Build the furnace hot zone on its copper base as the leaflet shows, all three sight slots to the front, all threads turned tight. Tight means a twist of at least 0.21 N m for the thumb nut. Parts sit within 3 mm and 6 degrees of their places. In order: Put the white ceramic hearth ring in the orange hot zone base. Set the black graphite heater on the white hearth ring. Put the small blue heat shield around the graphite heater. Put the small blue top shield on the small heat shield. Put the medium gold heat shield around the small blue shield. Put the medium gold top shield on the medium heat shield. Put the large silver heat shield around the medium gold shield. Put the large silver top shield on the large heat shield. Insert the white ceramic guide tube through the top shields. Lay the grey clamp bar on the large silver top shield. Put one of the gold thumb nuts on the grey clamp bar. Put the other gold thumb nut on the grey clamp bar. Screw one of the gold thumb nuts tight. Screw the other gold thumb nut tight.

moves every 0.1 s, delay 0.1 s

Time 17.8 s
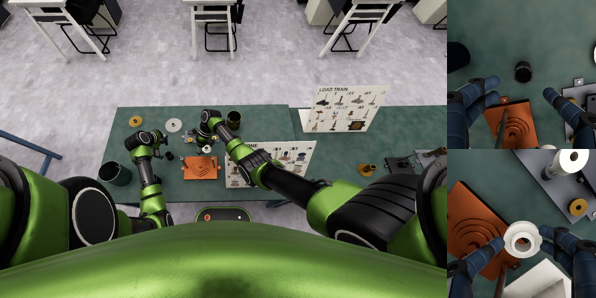C566 R471719346500600500558500581045t500469645i512531647m488531646e527637291 L419712343501600499528501596058t500538646i512463647m488463647e445653246 E500566

R484500444500495501500 L502516500
R491503451500495500500 L502507499
R495507464
R497511478500497500500
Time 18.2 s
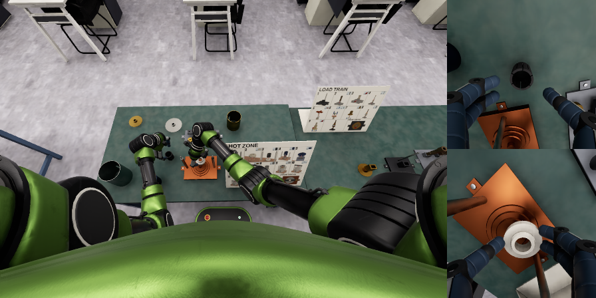C566 R466720330500600500554500584045t500469645i512531647m488531646e529643279 L419716344500600500529500596058t500538646i512463647m488463647e445653247 E500566

R498509489
R500505495
hold
hold
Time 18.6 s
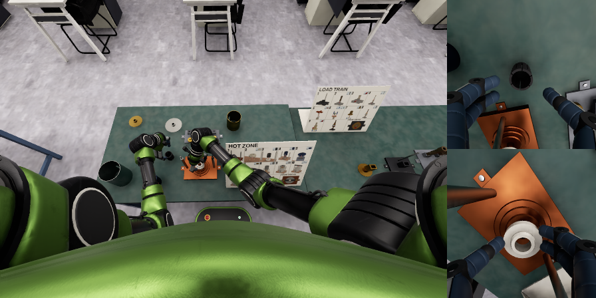C566 R466723327500600500553500585045t500469645i512531647m488531646e529643278 L419716344501600500529500596058t500538646i512463647m488463647e445653247 E500566

hold
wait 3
R501500500
L502499499
hold
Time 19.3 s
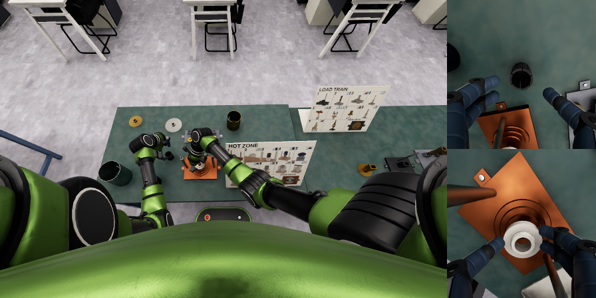C566 R466723327500600500553500585045t500469645i512531647m488531646e529643278 L419716344501600500529500596058t500538646i512463647m488463647e445653247 E500566

hold
hold
hold
R501500499500500501500
R501502498
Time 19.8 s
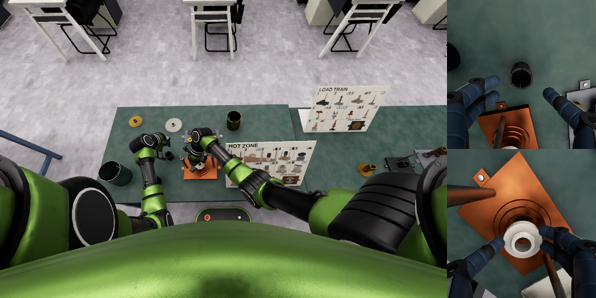C566 R466723327500600500553500585045t500469645i512531647m488531646e529643278 L419716344501600500529500596058t500538646i512463647m488463647e445653247 E500566

R502504498501500501500t500509498i500491498
R502506498
R502506498
R501506499
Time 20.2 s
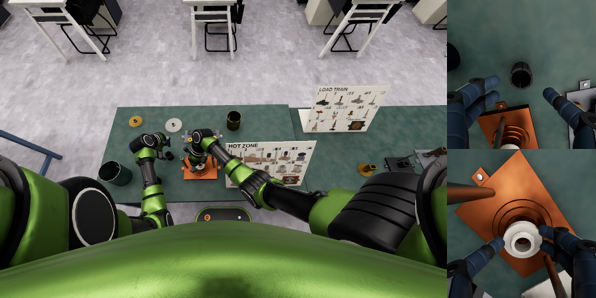C566 R466725327499600501553500585045t500469645i512530646m488531646e529644278 L419716344501600500529500596058t500538646i512463647m488463647e445653247 E500566

R500505499
R500505500
R501505499
R501505499
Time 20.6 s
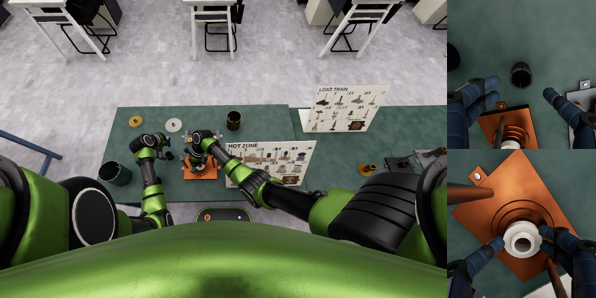C566 R466727327499600501553500585045t500469645i512530646m488531646e529643279 L419716344501600500529500596058t500538646i512463647m488463647e445653247 E500566

R501505499
R501505499
R501504499
hold
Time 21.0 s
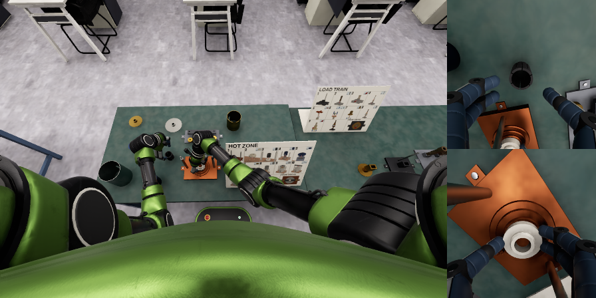C566 R466729327499600501553499585044t500469645i512530646m488531646e528643279 L419716344501600500529500596058t500538646i512463647m488463647e445653247 E500566

hold
L500499500
hold
R501499499
L501500499
hold
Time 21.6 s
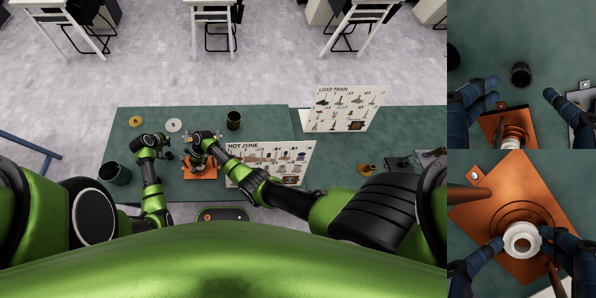C566 R466728327499600501553499585044t500469645i512530646m488531646e528643279 L419716344501600500529500596058t500538646i512463647m488463647e445653247 E500566

hold
hold
hold
R501500498 L501507499
L501516500
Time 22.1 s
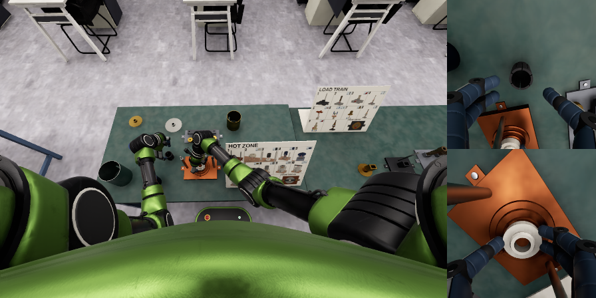C566 R466728327499600501553500585044t500469645i512530646m488531646e528643279 L419717344500600500529500596058t500538646i512463647m488463647e445653247 E500566

L501525501
L501528501
L501526499
L501520499
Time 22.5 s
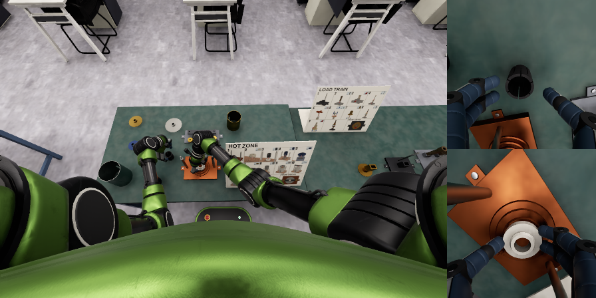C566 R466728327499600501553499585044t500469645i512530646m488531646e528643279 L420725344501600500529500596058t500538646i512463647m488463647e444653248 E500566

L501512499
hold
hold
Lt500496500i500504500m500504500
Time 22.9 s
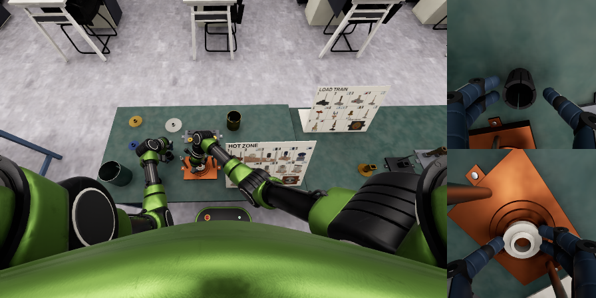C566 R466728327499600501553499585044t500469645i512530646m488531646e528643279 L420729344501600500529500596058t500538646i512463647m488463647e444653249 E500566

Lt500488500i500512500m500512500
Lt500488500i500512500m500512500
Lt500488500i500512500m500512500
Lt500497499i500502499m500503499
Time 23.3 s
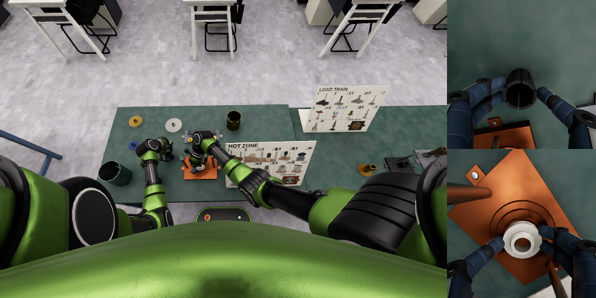C566 R466728327499600501553499585044t500469645i512530646m488531646e528643279 L420729344501600500529500596036t500527646i512474647m488474647e444653249 E500566

Lt500494498i500504499m500504499
Lt500489496i500508497m500507497
hold
Lt500489497i500509498m500508498
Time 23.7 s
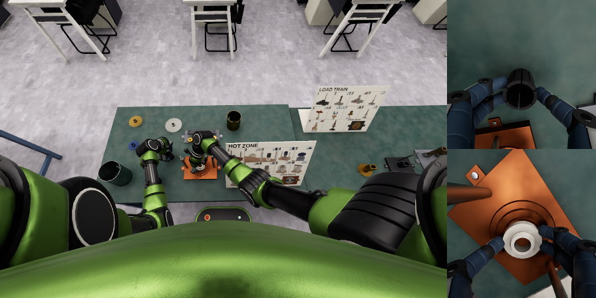C566 R466728327499600501553499585044t500469645i512530646m488531646e528643279 L420729344501600500529500596034t500526645i512474646m488474646e444653249 E500566

Lt500493499i500507499m500506499
hold
hold
Lt500493498
hold
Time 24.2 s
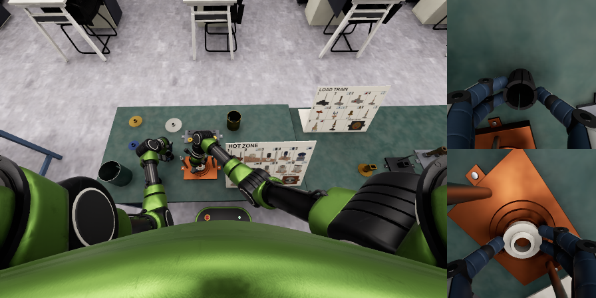C566 R466728327499600501553499585044t500469645i512530646m488531646e528643279 L420729344501600500529500596035t500526645i512474647m488475646e444653249 E500566

hold
Rt500505499i500496499m500496499
R501499498t500500499i500499500m500499500
Rt500498500i500501500m500501500
R501498499t500497500i500502500m500502500
Rt500496500i500503500m500503500
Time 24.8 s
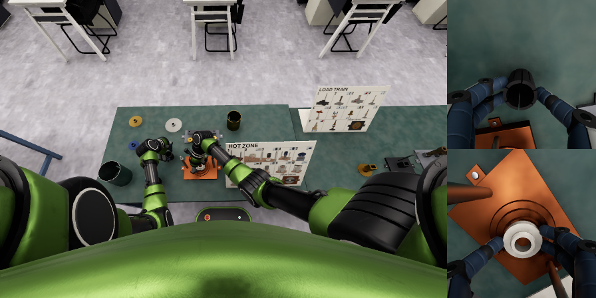C566 R466728327499600501553499585049t500467645i512532646m488533646e529643279 L420729344501600500529500596035t500526645i512474647m488475646e444653249 E500566

R501496499t500492500i500508500m500508500
R501489499t500492501i500510500m500508500
R501479498t500494501i500507500 L501497499
R501467494 L502490499
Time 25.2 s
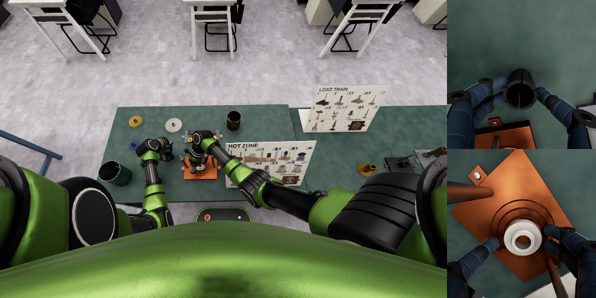C566 R466725327499600501553500585065t500459645i512541646m488541646e529644278 L420729344501600500529500596035t500526645i512474647m488475646e444653249 E500566

R502459487499501500500t500498500 L505482500500501500500
R502453476499501499500 L514476502500504500500
R505451465499501499500 L526472504500507500500
R512454457499502499500 L539474507500511501500
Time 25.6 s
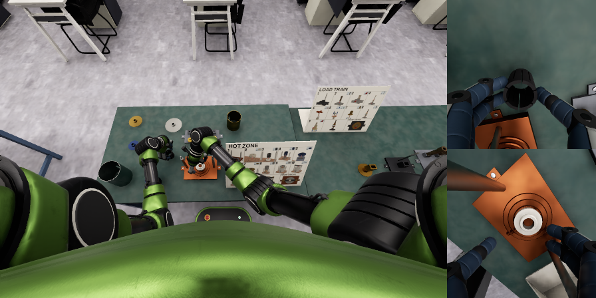C566 R467711320499600501554500584067t500457645i512542646m488541646e534647271 L423722345501600500532500595035t500526645i512474647m488475646e445653248 E500566

R522459453499504499500 L550476509500514501500
R536468456499507500500 L558480511500516500500
R548476461499511500500 L561483511500517500500
R557484467499514500500 L563485508500518499500t500492498i500508498
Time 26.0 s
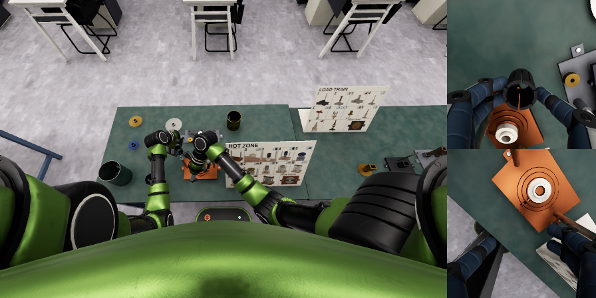C566 R476699306499600500559500580068t500457645i512542646m488541646e546652257 L441715349499600500548501588035t500526645i512474647m488475646e445653249 E500566

R562489471499516500500 L563486503500518499500t500491498i500509498m500507499
R563492475500517499500 L560487491500517499500t500489497m500508498
R561495478500518499500 L553489478500516499500
R555496481500517499500 L538493462500513499500
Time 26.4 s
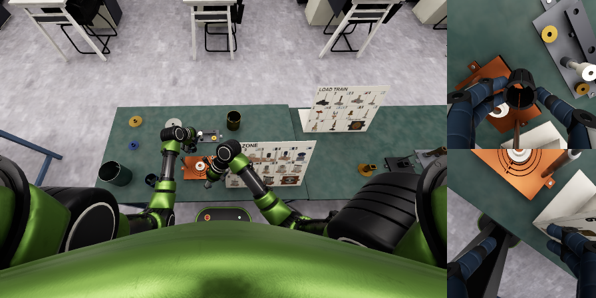C566 R496696298499600500574501568068t500457645i512542646m488541646e560652240 L461711348499600500565501576034t500526645i512474647m488475646e444653248 E500566

R546498484500515499500 L522496452500509499500t500490497
R536499488500511499500 L510501450500506499500
R526500492500508499500 L503504456500504499500t500493498i500507498m500505499
R515500496 L501508469500503500500
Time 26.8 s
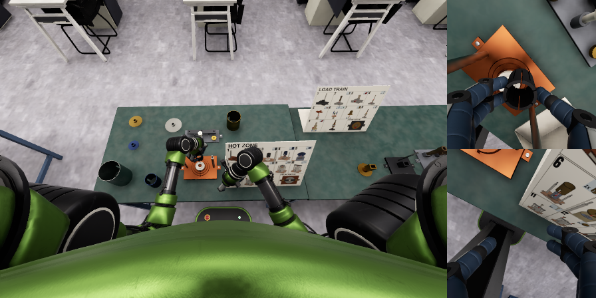C566 R510695294499600500583501556068t500457645i512542646m488541646e565650229 L466711333500600500572500570034t500526645i512474647m488475646e443652235 E500566

R507499498 L500511481500502500500
R502500499500501500500 L500509491
L500505496
hold
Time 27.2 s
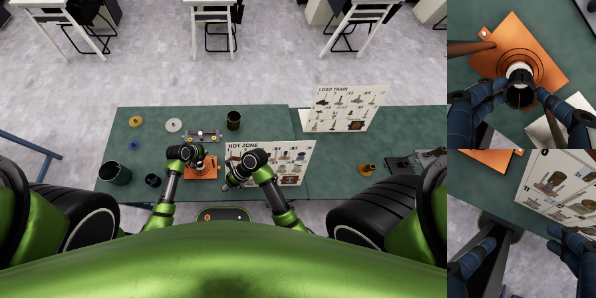C566 R512695293499600500584501554068t500457645i512542646m488541646e565650226 L467714328500600500573500569034t500526645i512474646m488475647e442651231 E500566

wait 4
L500500500
hold
hold
hold
